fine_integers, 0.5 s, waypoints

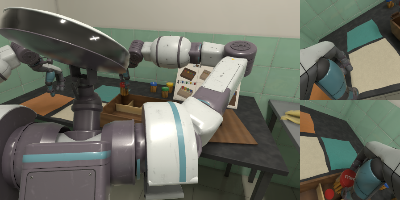R 778 -67 957, 10 4 -99, 92 37 11, 30, tips 22 23 153, 22 91 155, 9 56 79. L 681 277 958, 0 0 -100, -98 20 0, 48, tips 21 -24 153, 30 -92 154, 6 -92 154. Base. Camera -237 -115 1334, 90 -9 -43, -9 -100 3
77800,-6729,95654,17223,25472,1322,3020,2215,2305,15316,2169,9150,15468,861,5581,7851,68055,27725,95786,-19890,24301,-11,4764,2127,-2389,15295,2964,-9211,15442,606,-9175,15438,0,0,0

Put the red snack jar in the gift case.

77807,-6704,91871,17225,25474,1325,1517,2115,3505,15216,2369,7850,15268,858,5583,7842,68054,27719,95787,-19890,24300,-11,4799,2131,-2349,15313,2961,-9225,15420,605,-9197,15445,-1,-1,0
